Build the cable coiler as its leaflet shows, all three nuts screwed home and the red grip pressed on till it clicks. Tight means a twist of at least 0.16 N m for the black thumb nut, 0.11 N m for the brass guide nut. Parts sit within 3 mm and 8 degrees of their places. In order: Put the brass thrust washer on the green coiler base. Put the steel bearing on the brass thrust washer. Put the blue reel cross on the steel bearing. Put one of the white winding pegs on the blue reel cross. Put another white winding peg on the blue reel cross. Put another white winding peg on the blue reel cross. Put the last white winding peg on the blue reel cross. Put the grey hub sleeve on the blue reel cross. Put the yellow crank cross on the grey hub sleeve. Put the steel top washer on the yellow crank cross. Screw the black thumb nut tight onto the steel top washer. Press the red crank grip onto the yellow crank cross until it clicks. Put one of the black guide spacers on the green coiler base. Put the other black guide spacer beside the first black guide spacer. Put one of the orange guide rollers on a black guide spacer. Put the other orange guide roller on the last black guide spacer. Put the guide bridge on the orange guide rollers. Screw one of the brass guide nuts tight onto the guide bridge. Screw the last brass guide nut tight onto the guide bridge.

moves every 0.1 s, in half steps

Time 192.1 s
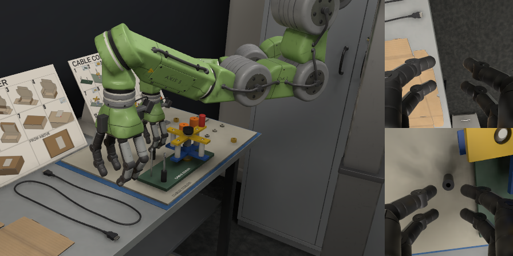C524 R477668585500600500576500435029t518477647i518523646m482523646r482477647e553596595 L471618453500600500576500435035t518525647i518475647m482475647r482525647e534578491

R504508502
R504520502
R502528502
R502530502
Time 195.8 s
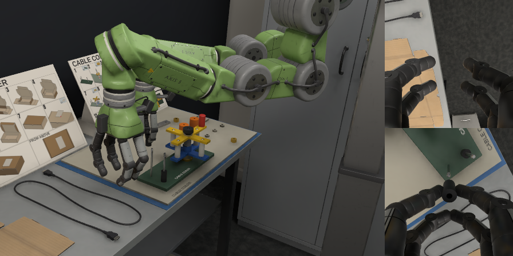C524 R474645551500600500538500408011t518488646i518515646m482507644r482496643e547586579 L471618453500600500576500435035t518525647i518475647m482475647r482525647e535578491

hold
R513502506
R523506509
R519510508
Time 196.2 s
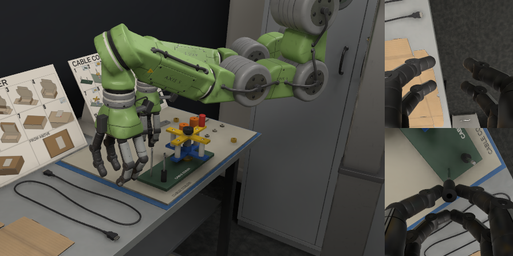C524 R477647552500600500538500408011t518488646i518515646m482507644r482496643e549588580 L471618452500600500576500435035t518525647i518475647m482475647r482525647e535578491

R508508503
R504510502
R502510502
R502510502
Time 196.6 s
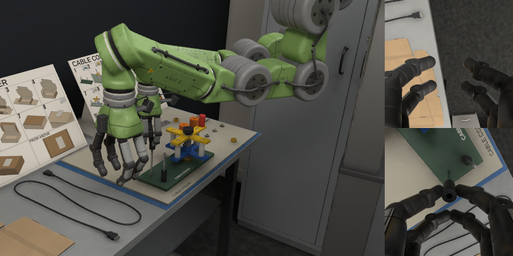C524 R477649553500600500538500408011t518488646i518515646m482507644r482496643e549589580 L471618453500600500576500435035t518525647i518475647m482475647r482525647e534578491

R502510502
R504512502
R504516502
R504532502
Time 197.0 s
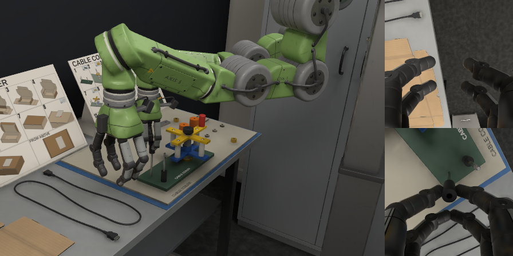C524 R477653553500600500538500408011t518488646i518515646m482507644r482496643e550590580 L471618453500600500576500435035t518525647i518475647m482475647r482525647e535578491

R502548500
R502556500
R502556502
R504556502
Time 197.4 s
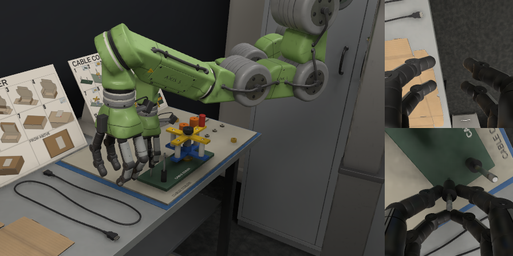C524 R477666553501600500538500408011t518487646i518515646m482507644r482496643e549592580 L471618452500600500576500435035t518525647i518475647m482475647r482525647e535578491

R502550502
R504534502
R504516502
R502504500
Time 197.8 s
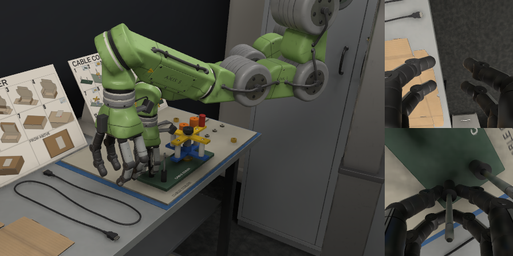C524 R477672553500600500538500408011t518487646i518515646m482507644r482496643e548593579 L471618453500600500576500435035t518525647i518475647m482475647r482525647e535578491

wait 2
Rt500511496i500484494m500491496r500508496
Rt500504499i500495499m500497499r500503499
Rt500499500i500501500m500501500r500499500
Rt500499500i500501500m500501500r500499500
Rt500498500i500502500m500502500r500498500
Rt500498500i500502500m500502500r500498500
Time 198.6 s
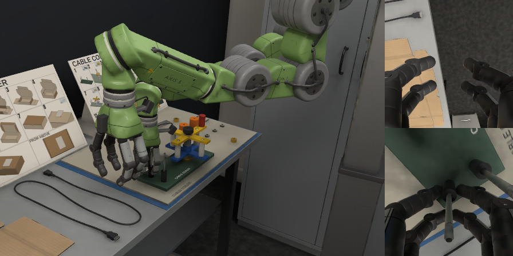C524 R477672553500600500538500408016t518485647i518517647m482509644r482493644e548593579 L471618453500600500576500435035t518525647i518475647m482475647r482525647e535578491

R504488502t500494499i500505499m500506500r500492500
R504472502t500490500i500510500m500514502r500484502
R502450504t500486500i500515500m500519502r500479502
R503428506t500489500i500511500m500516502r500483502
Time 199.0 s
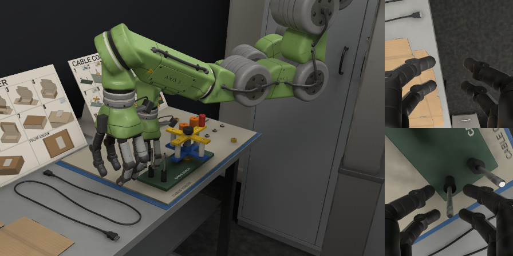C524 R477664553500600500538500408040t518472647i518529647m482524646r482477646e549593580 L471618452500600500576500435035t518525647i518475647m482475647r482525647e535578491

R502402514i500505500r500489501
R502388530i500501500m500505500
R502408564502498498500
R502442598502496498500
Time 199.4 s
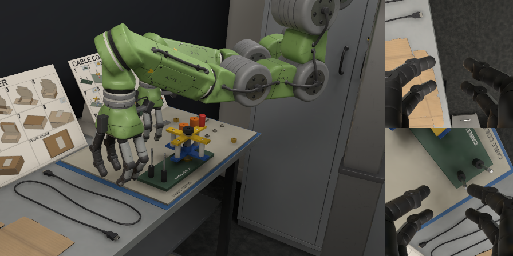C524 R477644563499600500539500408047t518469647i518531647m482531646r482469646e551590584 L471618452500600500576500435035t518525647i518475647m482475647r482525647e535578491

R505474620500496498500r500499500
R512496630500496498500
R518504631502494498500
R526508628
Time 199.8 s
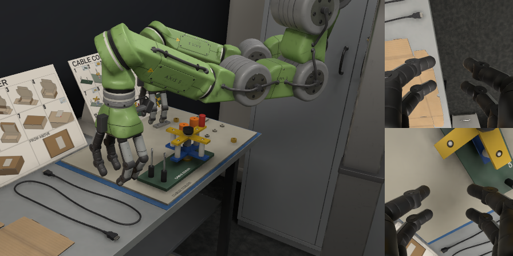C524 R479643590500600499543499410047t518469647i518531647m482531646r482469646e555592596 L471618453500600500576500435035t518525647i518475647m482475647r482525647e534578491

R533514625502496500500
R539522624502494500500
R545532617
R552542613502496500500
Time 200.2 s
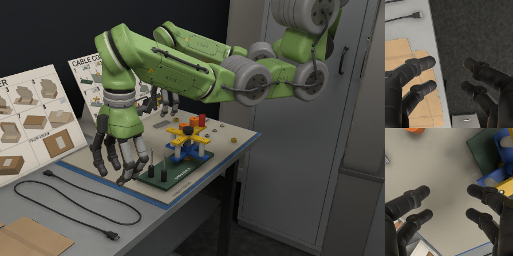C524 R488649617500600500545500411047t518469647i518531647m482531646r482469646e563597606 L471618452500600500576500435035t518525647i518475647m482475647r482525647e534578491

R557548608502494500500
R559550600
R550554579500496500500
R539558556
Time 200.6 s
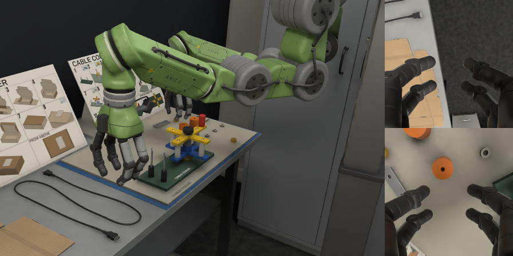C524 R499661636500600499549499413047t518469647i518531647m482531646r482469646e572602612 L471618453500600500576500435035t518525647i518475647m482475647r482525647e534578491

R524546529
R511532511502500500500
R504516503
hold
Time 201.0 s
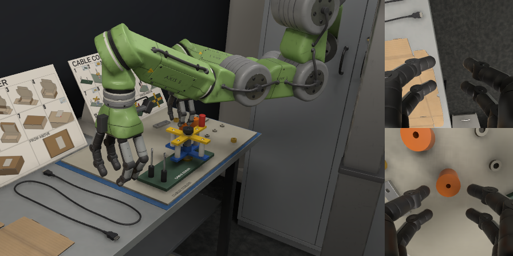C524 R501667639500600500549500413047t518469647i518531647m482531646r482469646e574605613 L471618453500600500576500435035t518525647i518475647m482475647r482525647e534578491

hold
hold
R502508502
R502520502
R502530502
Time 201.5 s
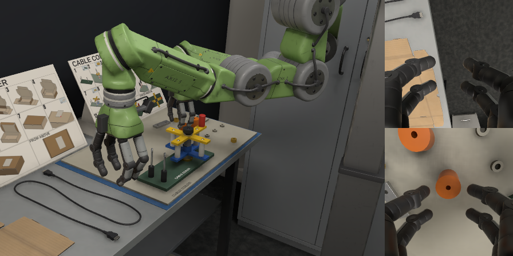C524 R501669639500600500549500413047t518469647i518531647m482531646r482469646e574606613 L471618453500600500576500435035t518525647i518475647m482475647r482525647e534578491

R502532502
R504526502
R502516502
R502506500
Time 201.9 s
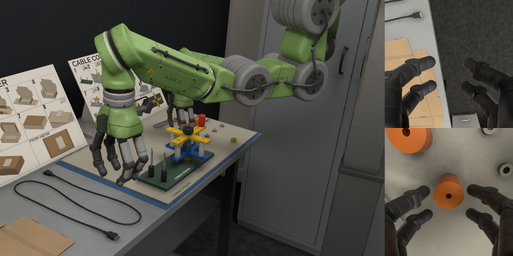C524 R501675639500600500549500413047t518469647i518531647m482531646r482469646e573607613 L471618453500600500576500435035t518525647i518475647m482475647r482525647e534578491

hold
hold
hold
Rt500506500i500495500m500495500r500505500
Rt500511500i500489500m500489500r500511500
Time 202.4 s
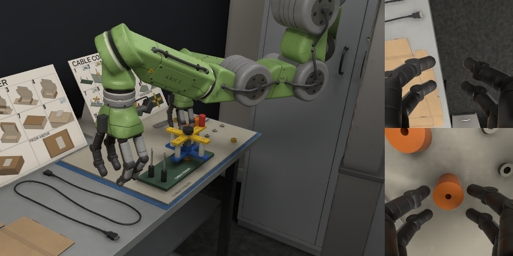C524 R501675639500600500549500413045t518470647i518530647m482531646r482469646e574607613 L471618453500600500576500435035t518525647i518475647m482475647r482525647e534578491

Rt500512500i500488500m500488500r500512500
Rt500504500i500492500m500492500r500508500
Rt500503498i500495498m500497498r500503498
Rt500508496i500488495m500492496r500508496
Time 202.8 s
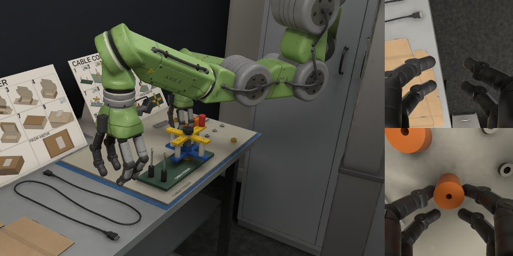C524 R501675639500600500549500413030t518477647i518523647m482520646r482481646e574607613 L471618453500600500576500435035t518525647i518475647m482475647r482525647e534578491

Rt500514495i500482493m500486494r500514494
hold
Rt500515495i500480493m500490497r500510497
Rm500495499r500505499
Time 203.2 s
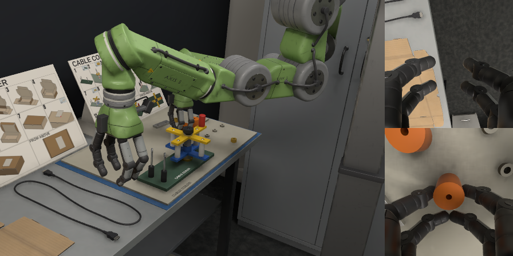C524 R501675639500600500549500413028t518478646i518522646m482507641r482493641e574607613 L471618453500600500576500435035t518525647i518475647m482475647r482525647e534578491

hold
hold
R502494502
R502486502
R500476496500498500500
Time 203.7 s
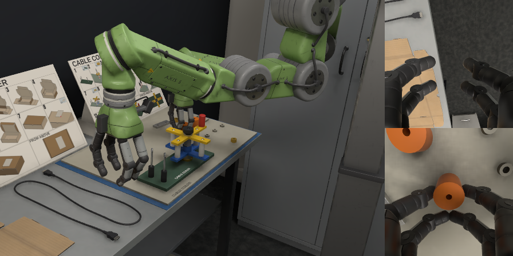C524 R501674639500600500549500413028t518479646i518522646m482507641r482493641e574607613 L471618453500600500576500435035t518525647i518475647m482475647r482525647e534578491

R495466489500496500500
R484452466500488500500
R473440441500478500500
R466438424500474500500
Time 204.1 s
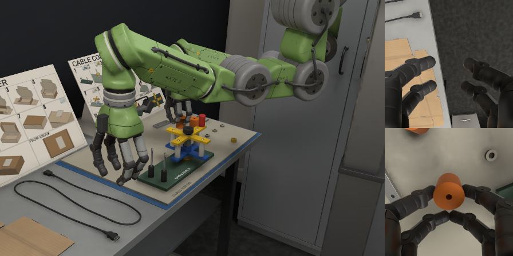C524 R497664631499600500557501418028t518479646i518522646m482507641r482493641e572604611 L471618453500600500576500435035t518525647i518475647m482475647r482525647e534578491

R463444414500472498500
R467448407500470498500
R470448405498468500500
R476450402498468500500
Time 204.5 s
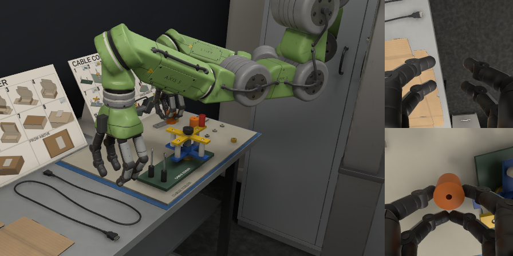C524 R489652611500600501574500433028t518479646i518522646m482507641r482493641e566599605 L471618452500600500576500435035t518525647i518475647m482475647r482525647e534578491

R480456400498470500500
R485466395498470500500
R491480392500468500500
R495488392500468500500
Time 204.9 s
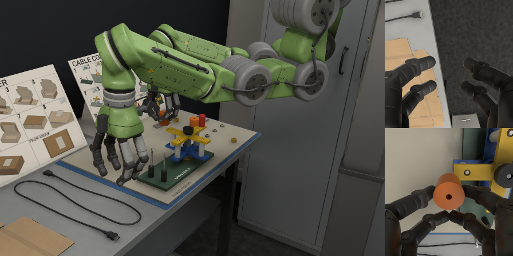C524 R485645588500600501588500452028t518479646i518522646m482507641r482493641e561594596 L471618453500600500576500435035t518525647i518475647m482475647r482525647e534578491

R499492389498468500500
R507494390498468500500
R513494392498468500500
R519496391498468500500
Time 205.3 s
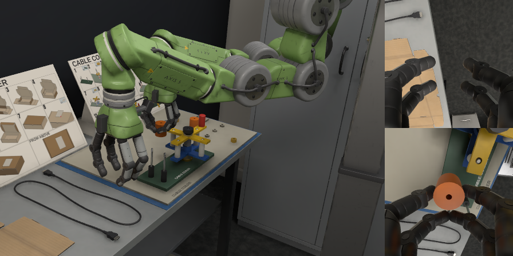C524 R485644563501600501597500475028t518479646i518522646m482507641r482493641e558592586 L471618452500600500576500435035t518525647i518475647m482475647r482525647e534578491

R523494392498470502500
R525498406498474500500
R523502425498478500500
R516504450498486500500
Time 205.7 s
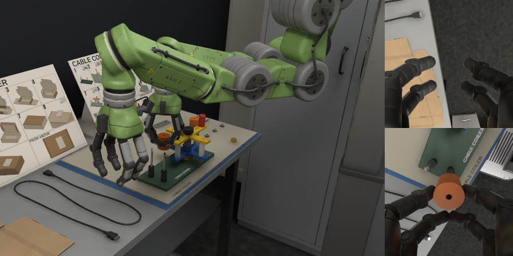C524 R490644542500600501600500496028t518479646i518522646m482507641r482493641e558590577 L471618452500600500576500435035t518525647i518475647m482475647r482525647e535578491

R511504472498492500500
R507502489
hold
hold
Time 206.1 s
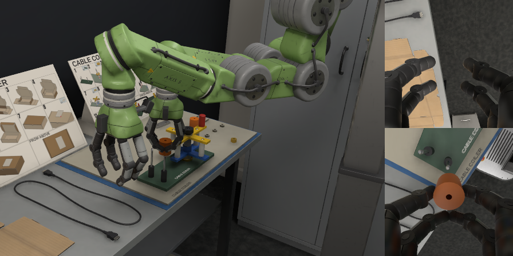C524 R491645538500600500600500499028t518479646i518522646m482507641r482493641e558590575 L471618453500600500576500435035t518525647i518475647m482475647r482525647e534578491

R504498502
R504498503
R503502522
R501506540
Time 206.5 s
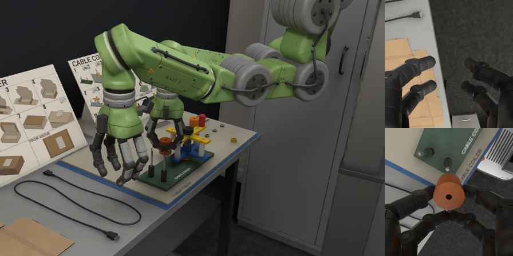C524 R491645540500600500600500499028t518479646i518522646m482507641r482493641e559591576 L471618452500600500576500435035t518525647i518475647m482475647r482525647e534578491

R502508532
R501508512
R502508502
R504508500
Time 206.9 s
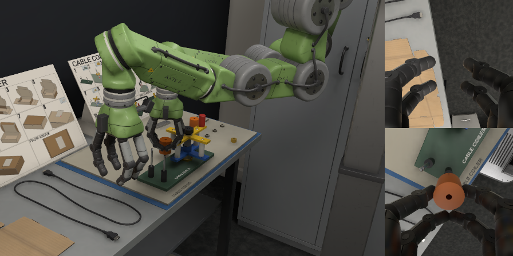C524 R491647544500600500600500499028t518479646i518522646m482507641r482493641e560592578 L471618453500600500576500435035t518525647i518475647m482475647r482525647e534578491

R504510500
R502512500
R502512502
R502516502500498502500
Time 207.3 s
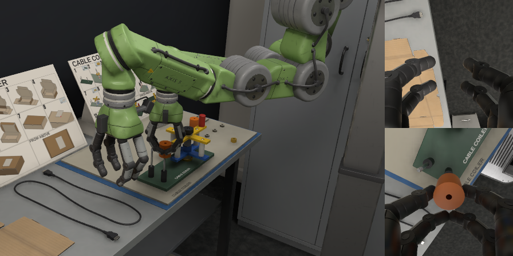C524 R491650544500600500600500499028t518479646i518522646m482507641r482493641e560593578 L471618452500600500576500435035t518525647i518475647m482475647r482525647e534578491

R504528502
R504540502
R502544502
R502542502
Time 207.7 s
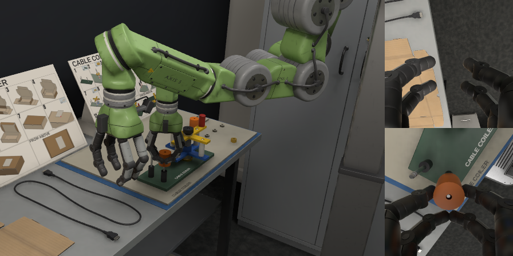C524 R491659544500600500600500500028t518479646i518522646m482507641r482493641e560596578 L471618453500600500576500435035t518525647i518475647m482475647r482525647e534578491

R504528500
R504514500
hold
R502500502
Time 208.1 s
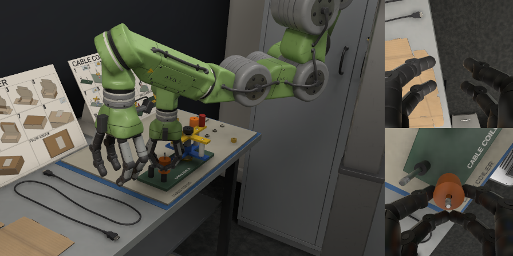C524 R491663544500600500600500500028t518479646i518522646m482507641r482493641e560597578 L471618453500600500576500435035t518525647i518475647m482475647r482525647e535578491

hold
hold
R502498502500502500500t500511497i500484495m500498499r500502499
Rt500504499i500495499m500499500r500501500
Rt500499500i500501500m500501500r500499500
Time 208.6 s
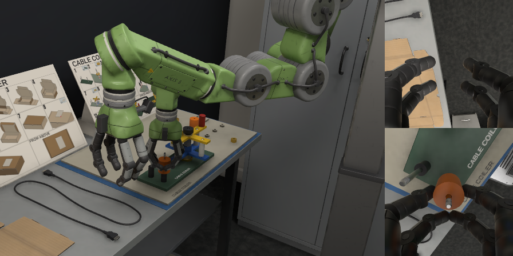C524 R491663544500600500600500499029t518478646i518523646m482507642r482493642e560597578 L471618452500600500576500435035t518525647i518475647m482475647r482525647e534578491

Ri500501500
Rt500498500i500501500m500502500r500498500
R504498502t500498500i500502500m500503500r500497500
R504488502t500494500i500506500m500509502r500491502
R502474502t500491500i500508500m500518504r500482504
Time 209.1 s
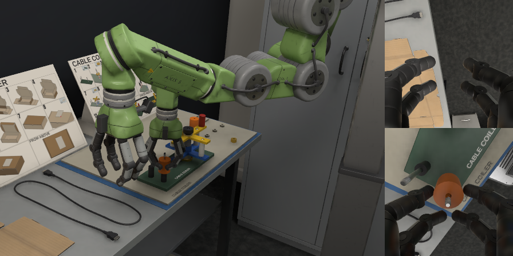C524 R491661544500600500600500499039t518473646i518528647m482513643r482487643e560597578 L471618453500600500576500435035t518525647i518475647m482475647r482525647e534578491

R502452502t500494500i500505500m500518504r500482504
R501432508t500498500m500514503r500486503
R494418531500508500500m500508501r500492501
R487418560500516500500
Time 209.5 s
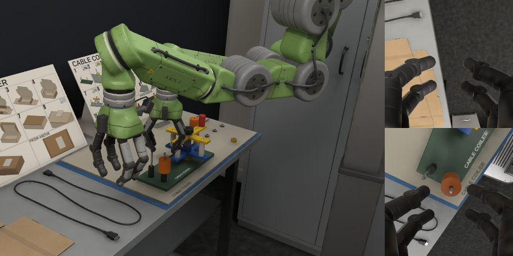C524 R489646548499600500600501495047t518469646i518531647m482530646r482470646e560594580 L471618452500600500576500435035t518525647i518475647m482475647r482525647e534578491

R483446591500522498500
R481480611502528498500
R484496619502530498500r500499500
R490502620500532500500
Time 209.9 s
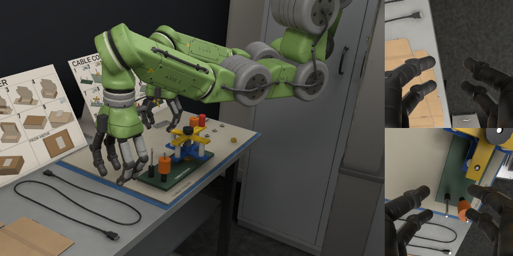C524 R485642572500600499597500474047t518469646i518531647m482531646r482469646e560593589 L471618453500600500576500435035t518525647i518475647m482475647r482525647e534578491

R496502619500532500500
R505504620502532500500
R511504620502530500500
R516506617502530500500
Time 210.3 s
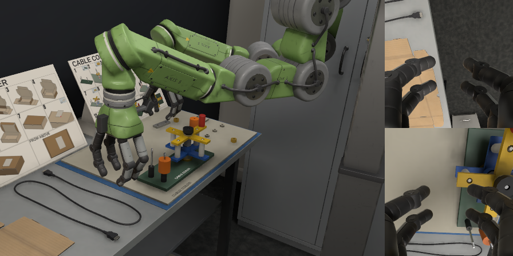C524 R486643598500600499588500452047t518469646i518531647m482531646r482469646e562595599 L471618452500600500576500435035t518525647i518475647m482475647r482525647e534578491

R522514616502532500500
R528522613502532500500
R534528611502532500500
R539530608502532500500
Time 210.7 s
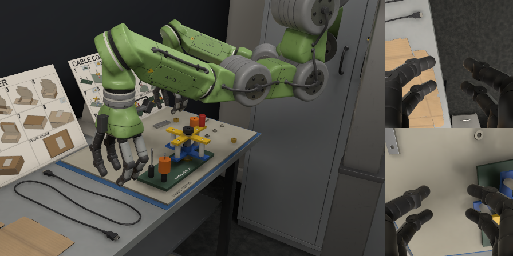C524 R492648623500600500573500432047t518469646i518531647m482531646r482469646e567598608 L471618453500600500576500435035t518525647i518475647m482475647r482525647e534578491

R547532605500530500500
R551532603500530500500
R556534598502532500500
R558536592502532500500
